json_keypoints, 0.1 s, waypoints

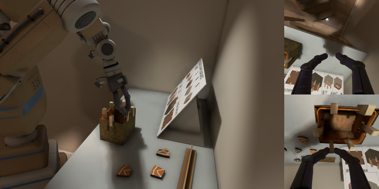R 412 -235 137, 27 -21 -94, 64 77 1, 7, tips 0 -12 146, 0 12 146. L 424 67 162, 15 0 -99, 23 97 3, 20, tips 0 19 146, 0 -18 146. Base. Camera 217 -835 495, 36 84 -41, 93 -37 6
{"right": {"points": [379.7, -209.2, 250.1, 403.0, -245.2, 137.2, 420.2, -224.7, 137.4], "thumb": [0.0, -11.8, 145.6], "index": [0.0, 11.6, 146.2]}, "left": {"points": [406.0, 66.8, 281.0, 428.3, 86.2, 162.9, 419.1, 47.2, 161.6], "thumb": [0.0, 18.6, 145.8], "index": [0.0, -18.1, 146.4]}, "base": [0.0, 0.0, 0.000]}

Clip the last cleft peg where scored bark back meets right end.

{"right": {"points": [380.1, -209.1, 245.1, 406.0, -242.3, 132.3, 418.8, -226.8, 132.5], "thumb": [0.0, -1.6, 141.2], "index": [0.0, -3.6, 139.8]}, "left": {"points": [406.2, 66.3, 280.9, 428.5, 85.8, 162.9, 419.2, 46.6, 161.6], "thumb": [0.0, 18.9, 145.1], "index": [0.0, -18.5, 146.1]}, "base": [-0.1, -0.1, 0.000]}
